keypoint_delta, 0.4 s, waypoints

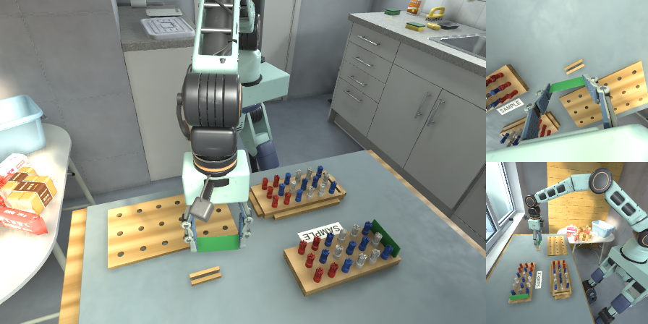R -30 452 335, 0 100 0, -99 0 -12, 75. Base. Camera 563, 2 63 78, 100 -4 0

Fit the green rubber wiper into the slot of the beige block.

R607494591487500463513500541 B500500500
